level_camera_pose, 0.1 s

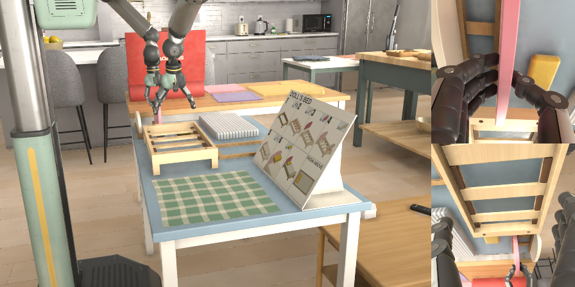R -169 337 1531, -6 97 25, -97 0 -24, 126, tips 0 -75 145, 23 74 147, 0 74 147, -23 74 147. L -293 397 1885, 2 100 1, 97 -2 25, 8, tips 0 14 144, 23 -12 146, 0 -12 147, -23 -12 146. Base. Camera 534, -1 31 95, 100 3 0
R458584633494597525403500476126t500500500i500500500m500500500r500500500 L427599721502600501597498525008t500500500i500500500m500500500r500500500 B500500500

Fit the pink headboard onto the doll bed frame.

L427595721502600501597498525000t500475487i500513494m500516494r500512495
